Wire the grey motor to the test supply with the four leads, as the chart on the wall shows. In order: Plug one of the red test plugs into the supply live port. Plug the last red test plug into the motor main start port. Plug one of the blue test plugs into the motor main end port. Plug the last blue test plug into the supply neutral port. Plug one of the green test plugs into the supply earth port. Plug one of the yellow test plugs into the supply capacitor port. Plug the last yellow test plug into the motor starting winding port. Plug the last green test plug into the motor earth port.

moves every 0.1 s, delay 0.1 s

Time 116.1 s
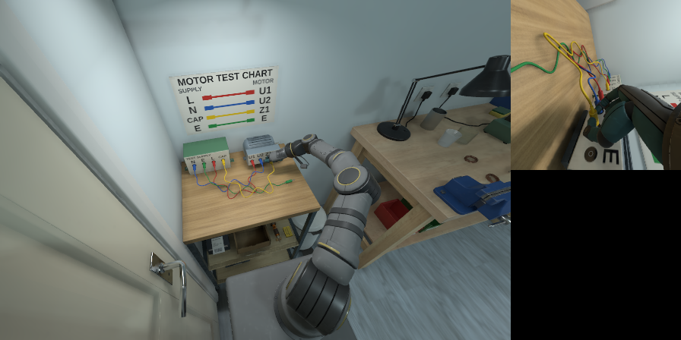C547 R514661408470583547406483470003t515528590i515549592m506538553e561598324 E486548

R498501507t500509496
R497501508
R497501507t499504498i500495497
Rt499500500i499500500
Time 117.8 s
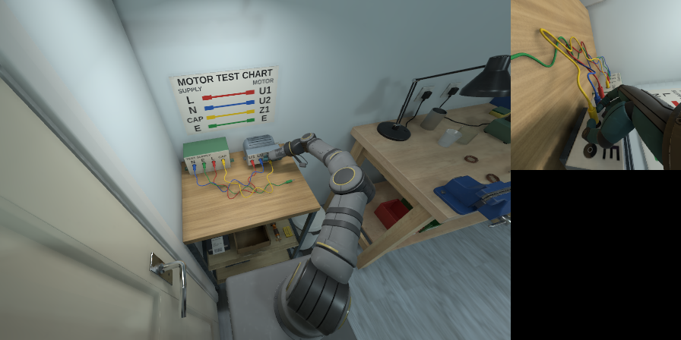C547 R513661410470583547406483471008t515525590i515554592m506536562e559600325 E486548

hold
hold
R500499499
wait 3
R502500493
R504500485
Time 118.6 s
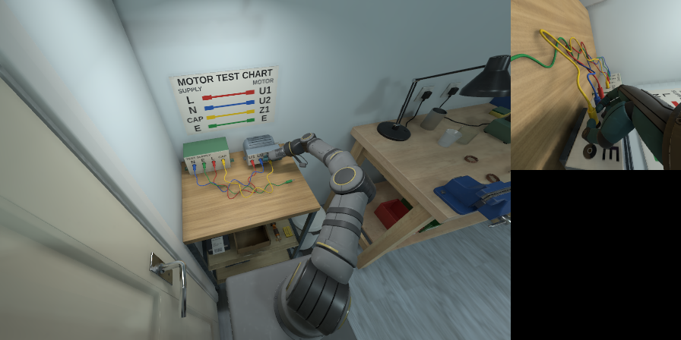C547 R513661410470583547406483471008t515525590i515554592m506536562e559599325 E486548

R507500481
R509501482
R509502489
R508502496
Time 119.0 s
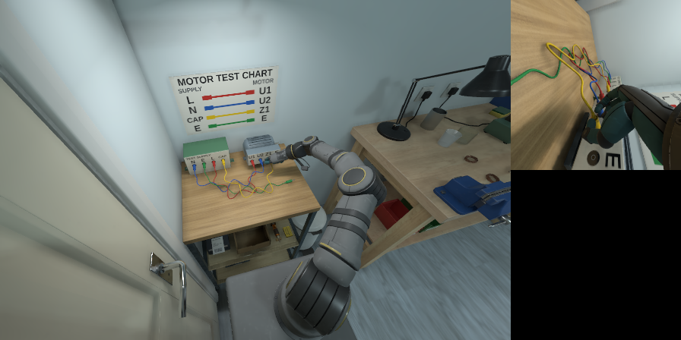C547 R515661405470583547406483471008t515525590i515554592m506536562e564596321 E486548

R505501501
R502500504
R499500506
R498500509
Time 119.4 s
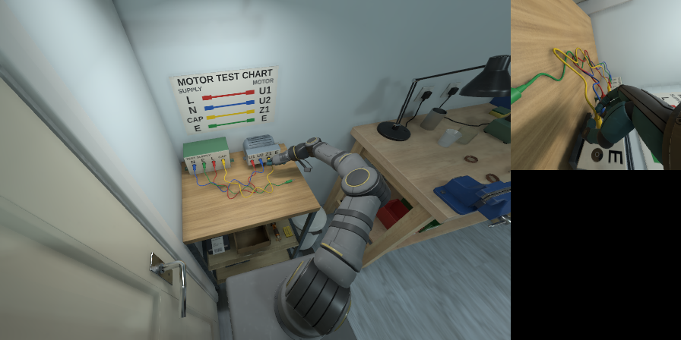C547 R517661405470583547406482471008t515525590i515554592m506536562e564597321 E486548

R498500510
R498500510
R498500510
R498500511t499502500i499499501
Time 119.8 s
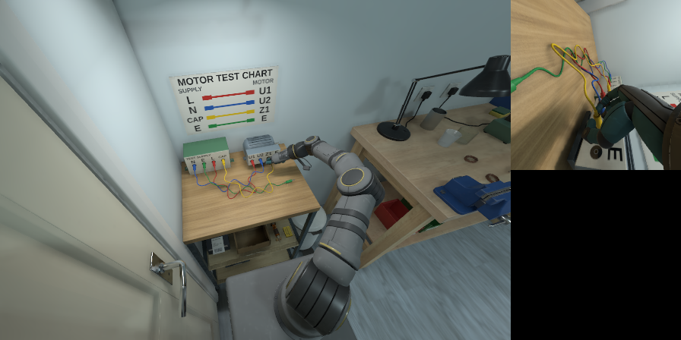C547 R516661407470583546406482470007t515525590i515553590m506536562e562598324 E486548

R498500511t499504501i499497502
R498500510i500497502
R497500506t500503500i500497502
R497500505t500503500i500497502
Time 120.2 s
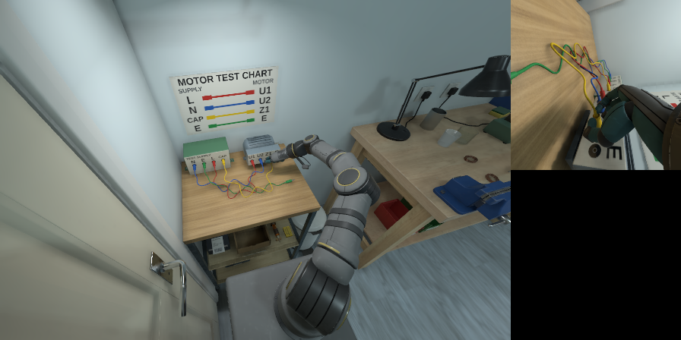C547 R515661408469583546406482470002t514528591i516550590m506536562e561599325 E486548

R495500504t500503500
R495500503t500503500i499497502
R496500503t500504500
Rt500500499i500497502
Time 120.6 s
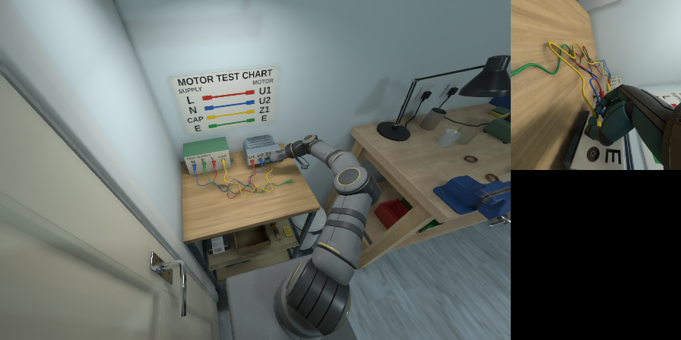C547 R514661408470583547406483470000t515530591i516545590m506536562e561598324 E486548

Rt500500499
Ri500497501
R499501504i500497501
hold
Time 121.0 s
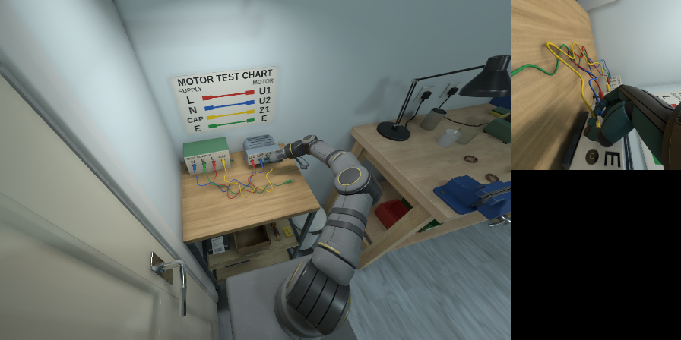C547 R513661408470583547406482470000t515528592i516543590m506536562e561598324 E486548

hold
R501501503i500497500
R501501501t500506497i500498499
R502501499t501510495i501495497m500500498
R502501498t501512494i501494496
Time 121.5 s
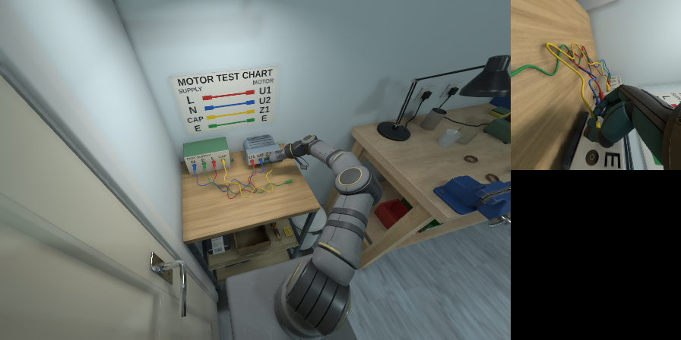C547 R514661407470583547406483471000t515528591i516542590m506536562e562598323 E486548

Rt501507496i501499498
Rt500498499i499509501m500500501
Rt499490502i497515502m500500502
Rt499489501i497515501
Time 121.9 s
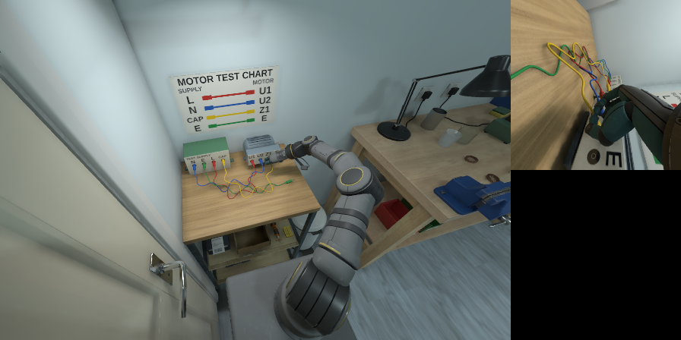C547 R514661407470583547406483471000t515529590i516547591m506536561e562597322 E486548

Ri497513501
Rt500497500i499505500
hold
Ri500498500
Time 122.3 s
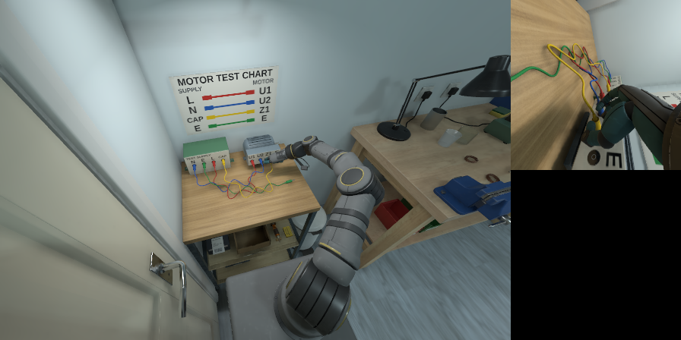C547 R514661406470583547406483471013t514522591i514558591m506536562e562597323 E486548

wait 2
R500499498
R501497496
R503493492500501500500
R505488489500503500500
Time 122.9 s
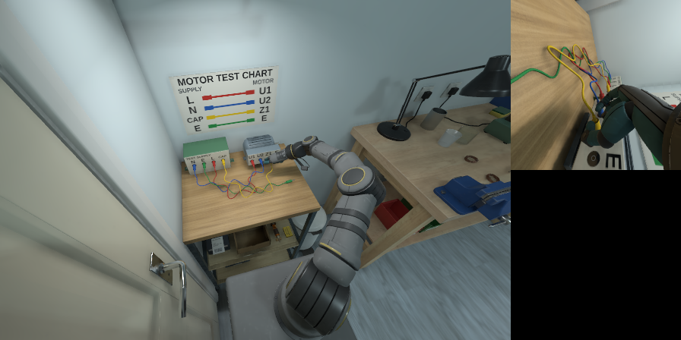C547 R514660405470583547406483471013t514522591i514557591m506536562e563596321 E486548

R506483483500507499500
R507479479501511498500e512463472
R508481476501517497500
R507486477500523497500
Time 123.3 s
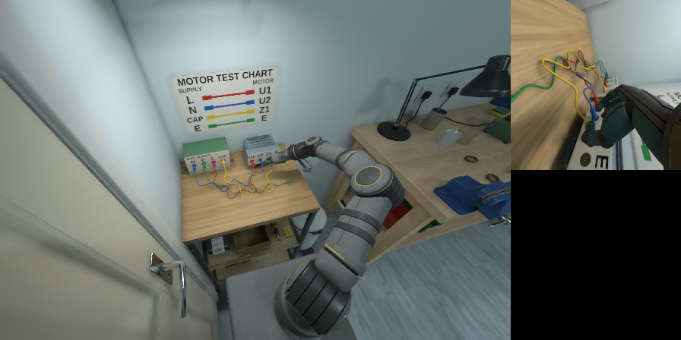C547 R517655399477583551403485482013t514522591i514557591m506536562e567586313 E486548

R506496479500529496500
R506504482500533495500
R506509484501535494500
R506511485501535494500
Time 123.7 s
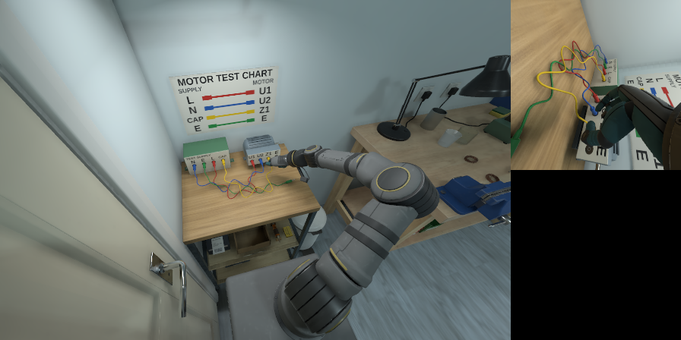C547 R519654393500583555402489517012t514522591i514557591m506536562e569576303 E486548

R506512485501536494500
R506513486501536494500
R506513487501536494500e496499503
R506512488501536494500e492502511
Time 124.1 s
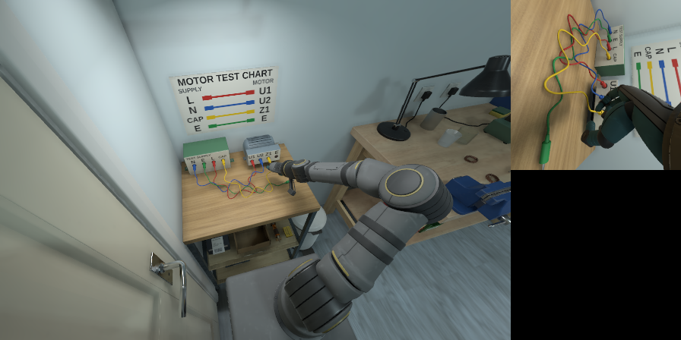C547 R522659389528582550416495554012t514522591i514557591m506536562e568573301 E486548

R506512488501536495500e488503517
R506512488501536495500e484505523
R505511489501533495500e482506524
R505509491501528495500e483508523
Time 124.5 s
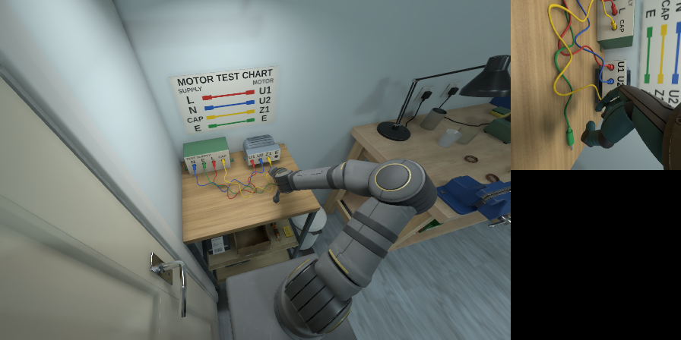C547 R525663384549580535444498583012t514522591i514557591m506536562e564575307 E486548

R503507494500521496500
R502505496500514497500
R501503498500508498500
R501501499
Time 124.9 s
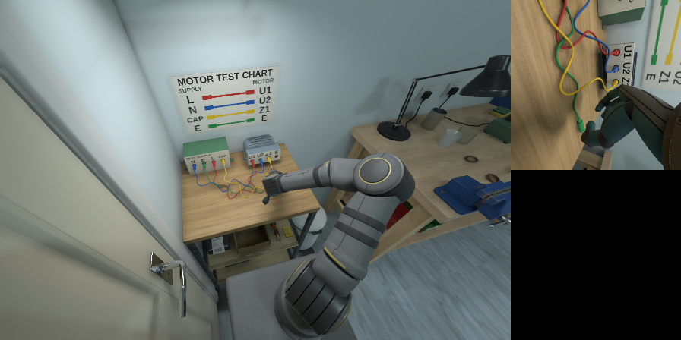C547 R526664382558577525462500592012t514522591i514557591m506536562e561576312 E486548

hold
hold
R504501503
R508503507
R517507513
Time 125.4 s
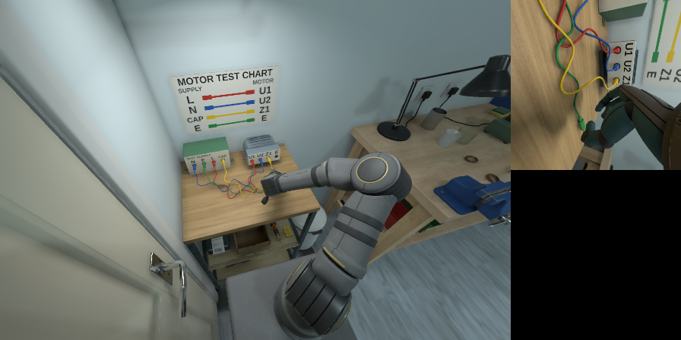C547 R527665382559577524463500593012t514522591i514557591m506536562e561577312 E486548

R524511517e510510501
R525515517e511513502
R522518515e511516504
R514520509
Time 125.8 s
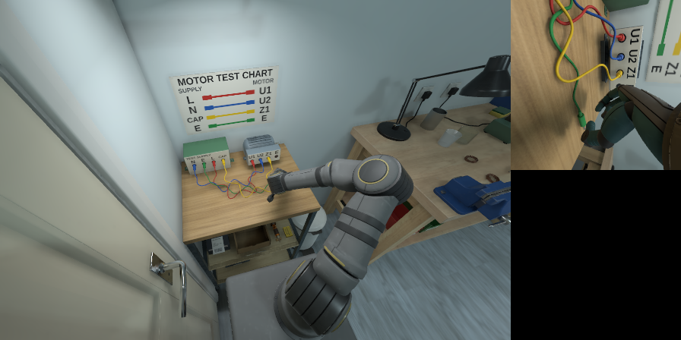C547 R534668387559577524463500593012t514522591i514557591m506536562e563581313 E486548

R508519505t500502500i500497500
R503515502t500504500i500495500
R501511501t500504500
Rt500504500i500495500
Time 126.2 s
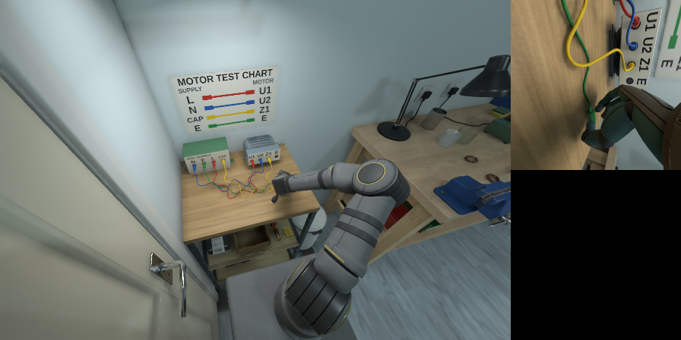C547 R537674389559577524463500593009t514524591i515554592m506536562e564585315 E486548

Ri500495500
Ri501495500
Rt501502500i501495500
Rt500499499i500498499
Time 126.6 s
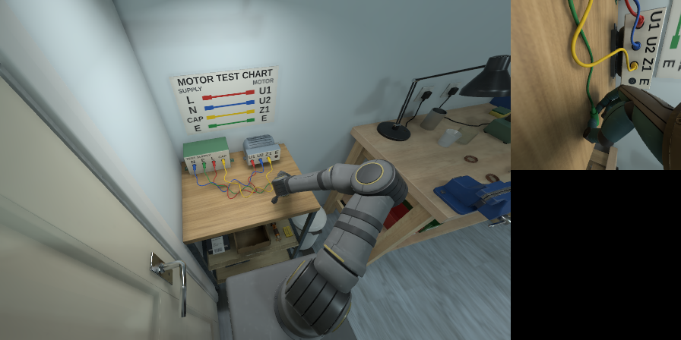C547 R536675389559577524463499593004t514526591i515549592m506536562e564585315 E486548

Rt501503498i501496498m500500498
Rt501507496i501493496m500500497
Rt501508496i501492496
Rt501508496i501491496m500500497
Rt501508497i502491496m500500497
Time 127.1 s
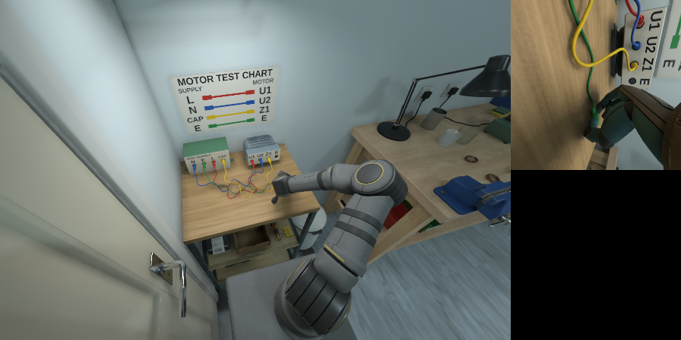C547 R536675389559577524463499593003t514527590i515549591m506536559e564585315 E486548

R500500499
R500498499m500500497
R499491500499497501500
R499480502499492501500e504484485
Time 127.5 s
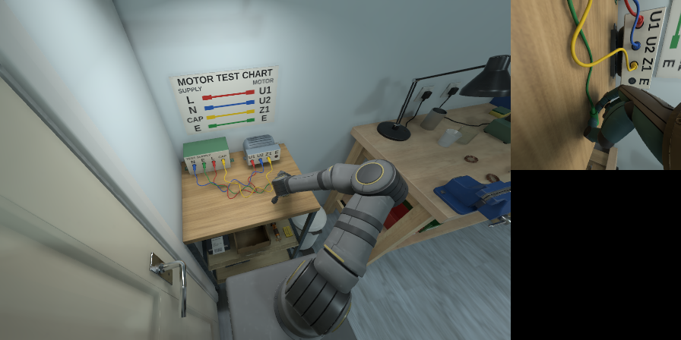C547 R536674389559577524462500593003t514527590i517548591m506536556e564584315 E486548

R497469504500484502500t501506498i500494497m500500498e507476476
R496463505500476503500t500503499i499497498e509472468
R494465506500469504500m500501498e510475466
R493473506499464505500t501504498i501496498e512484469
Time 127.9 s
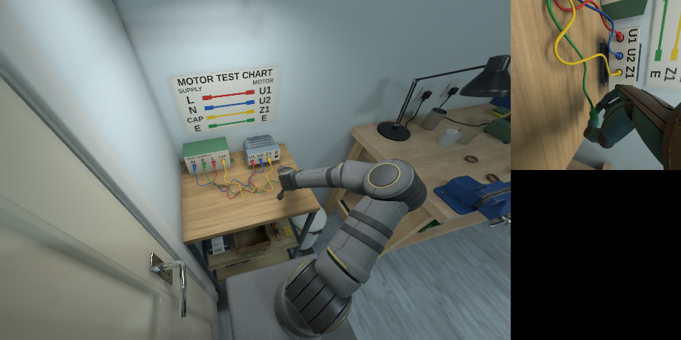C547 R535664391549579537442498581003t514527590i515548591m506537554e567576306 E486548

R493481507499461506500t501505498i501495498
R493486507500460506500t501506497i501494497
R494489508500460506500t501507497i501493496
R494491508500460506500t501508497
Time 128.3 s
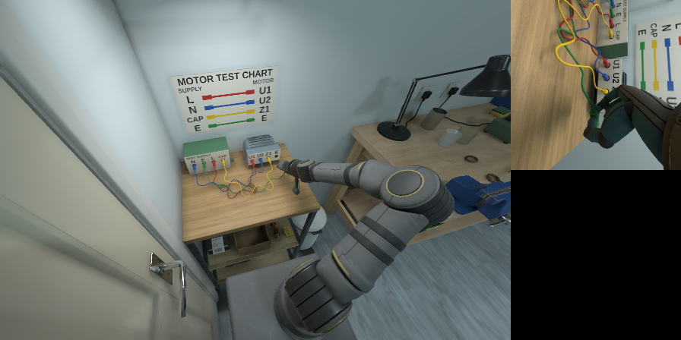C547 R531658394524581553413494549003t515527590i515548591m506537553e571575300 E486548

R494492508499460506500t501509496i502492495
R493492508499460506500
R493495510499462506500t501509496i502491495
R493500514500464506500
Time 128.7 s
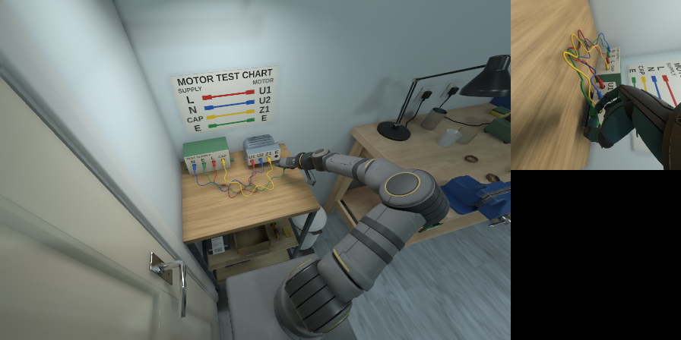C547 R528655397493582556401488506003t515528590i517548591m506537553e572581304 E486548

R493508518500469505500
R494515521499475504500
R494517520499483502500
R496514516500490501500
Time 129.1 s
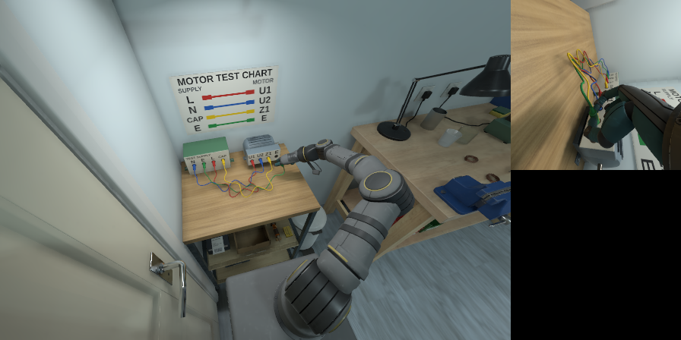C547 R525659403472582550405483475002t515528590i518548591m506537553e569594316 E486548

R497508510500495500500
Rt501506498i498494497
Rt502504499i498496498
hold
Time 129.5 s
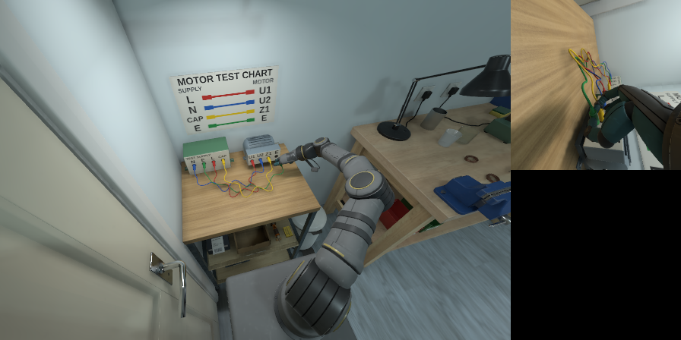C547 R524661405470582549406483470003t515527590i516548592m506537553e567598319 E486548

hold
R499499505500502500500t500504498
R499499509500503501500
R499499509500503501500
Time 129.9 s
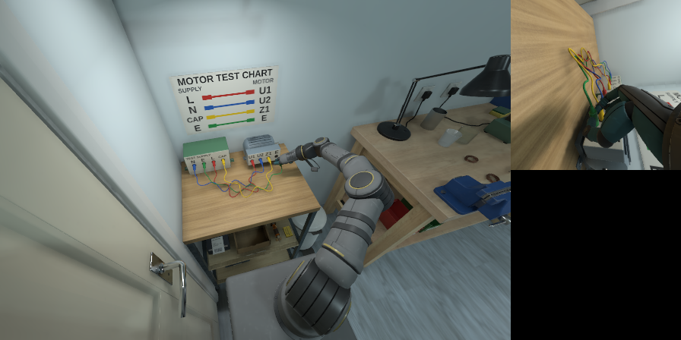C547 R524661406470582549406483472003t516527590i516548592m506537553e566598320 E486548

hold
R500499502500501500500
hold
hold
hold
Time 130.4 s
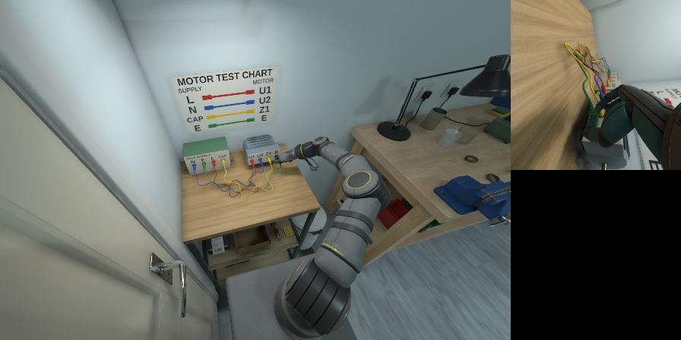C547 R524661408471582550405482474003t516527590i516548592m506537553e566599320 E486548

R498499501
R497499501500499500500
R497500502
R498500503
R498500505
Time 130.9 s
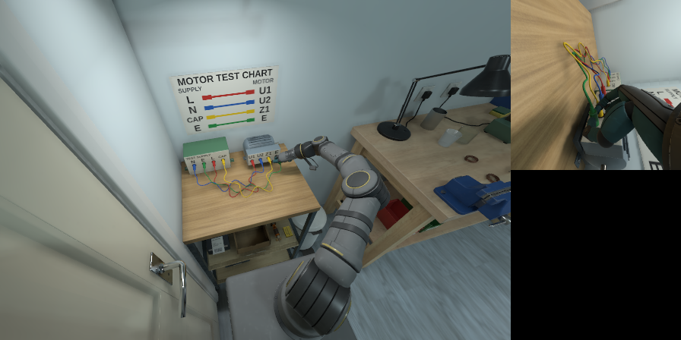C547 R523661408471582550405482473003t516527590i516548592m506537553e565599321 E486548

R498499505
R498499506
R499500506
R499500505
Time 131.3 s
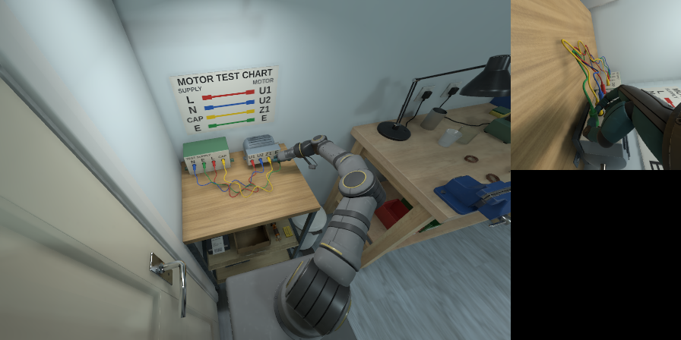C547 R523661410471582550405482473003t516527590i516548592m506537553e563600323 E486548

hold
hold
Rt500506498i501494498
Rt500507497i501493497
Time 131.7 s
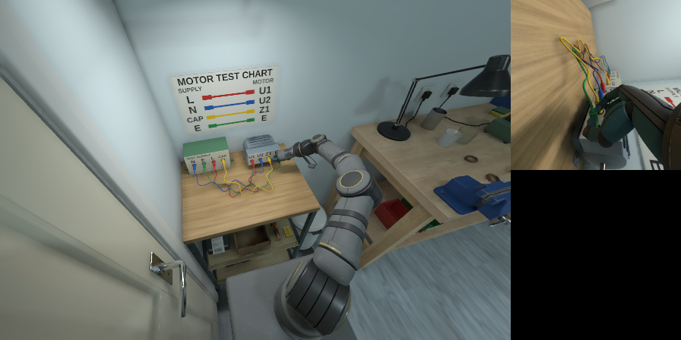C547 R522661411470582549405482473003t516527590i516548591m506537553e563601323 E486548

Rt500508497
R499500502t500509496i501491495
R499500505t500510496
R499500507
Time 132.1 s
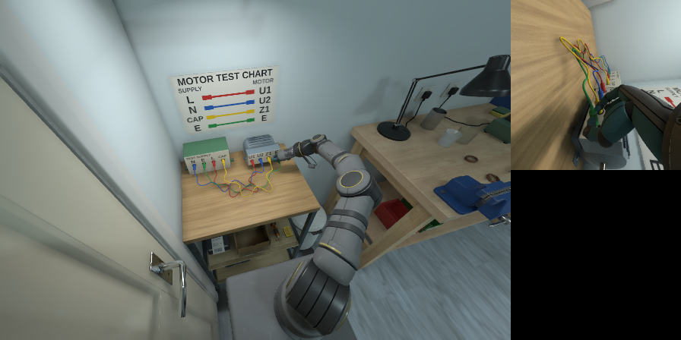C547 R522661411470582549405482473003t516527590i516548592m506537553e563601323 E486548

R499500508
R499500507t500505498i501495498
Rt500499500i500499500
Ri500501500
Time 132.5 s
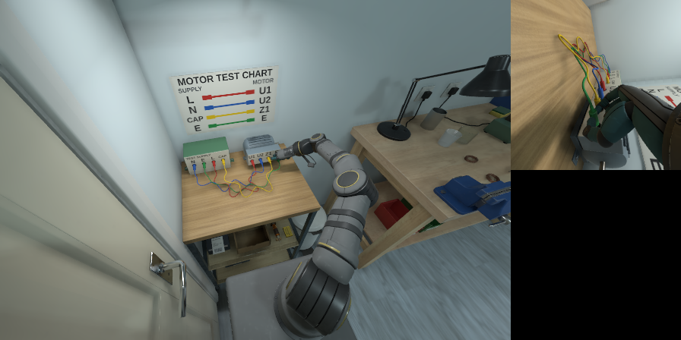C547 R522661412470582549405482473003t516527590i516548592m506537553e561602325 E486548

Rt500498500i500502500
Rt500498500i500503500
Rt500497500i500503500
Rt499498500
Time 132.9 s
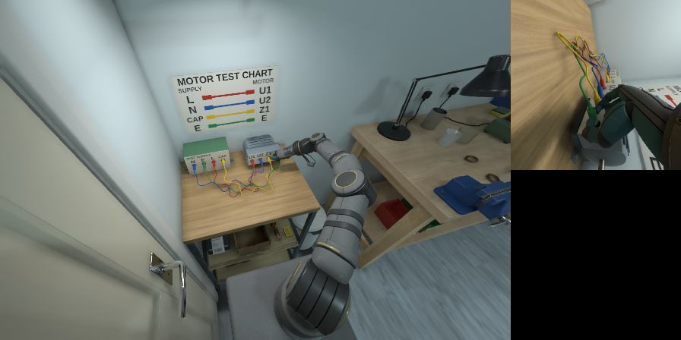C547 R522661413471582550405482473007t516525590i515550592m506537553e561603325 E486548

Rt499500500i499503500m500499504
Rt499502500m500500505
Rm500500506
Rt499501500m499500505
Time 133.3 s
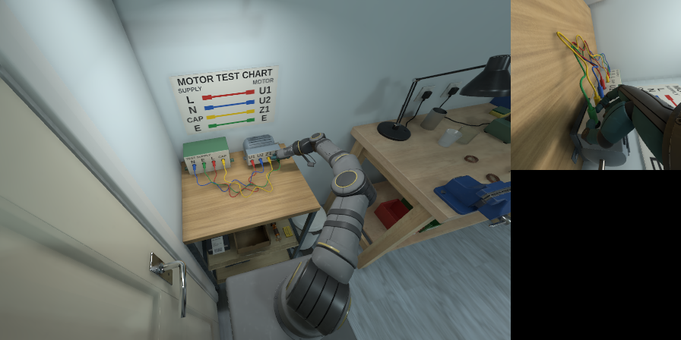C547 R522661413471582550405482473008t515524590i515554592m506537557e561603325 E486548

Rm499500504
Rm500500503
hold
R500500498
R502500492
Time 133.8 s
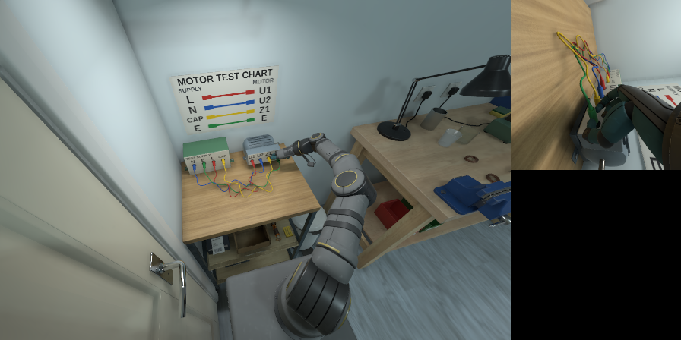C547 R522661413471582550405482473008t515525590i515554592m505537562e561603325 E486548

R504500485
R507500482
R509500483
R510501490
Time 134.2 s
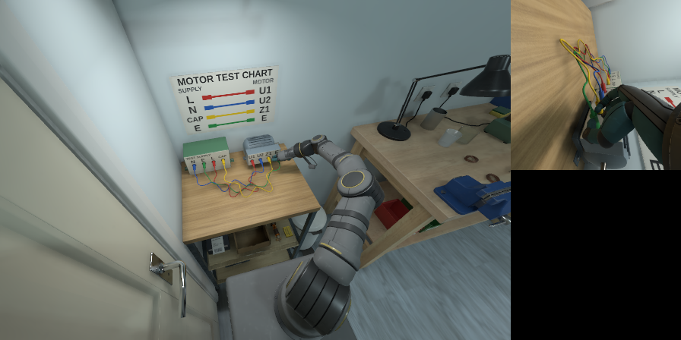C547 R523661409471582550405483473008t515525590i515554592m506537562e565599321 E486548

R509501496
R506501501
R502501504
R499500507
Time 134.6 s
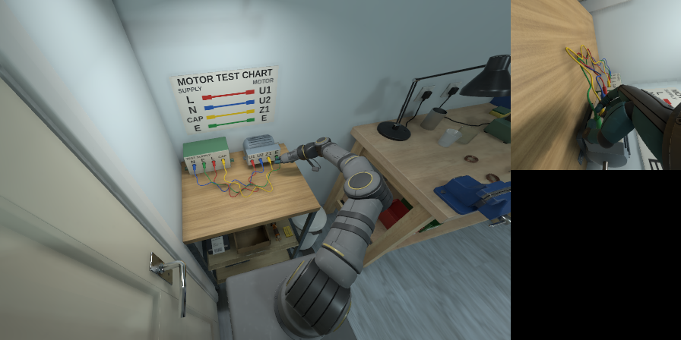C547 R526661407471582550405482473008t515525590i515554592m506537562e566599320 E486548

R498500508
R498500509
R497500510i500499500
R498500511
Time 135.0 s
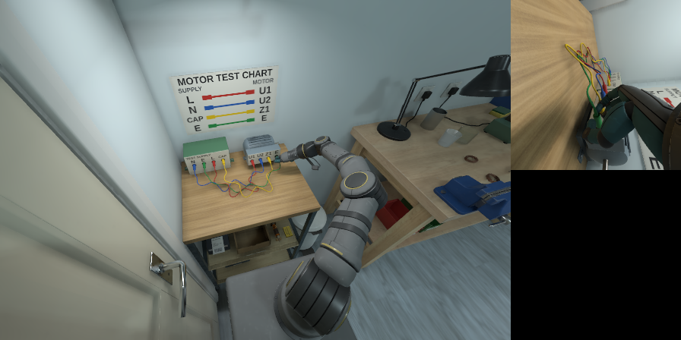C547 R526661409470582549406482472008t515525590i515553591m506537562e564601323 E486548

R498500511t500502500i500498501
R498500511t500504500i500497502
Rt500504500
R497500506t500503500i499497502
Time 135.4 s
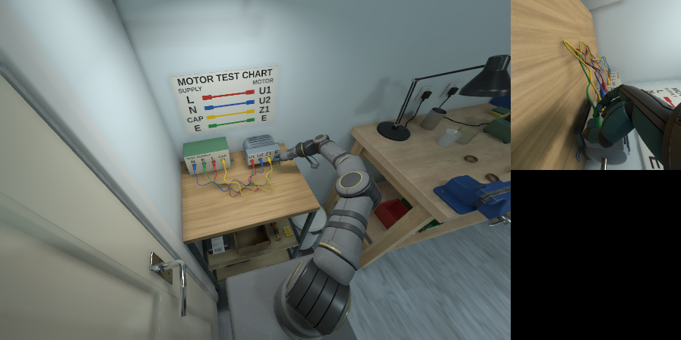C547 R525661411470582549406482472004t515527591i516550590m506537562e563602324 E486548

R496501505t500503500i499497502
R495500504t500503500i499497502
R495500503t500503500i500497502
R496500504t500501500i500498502
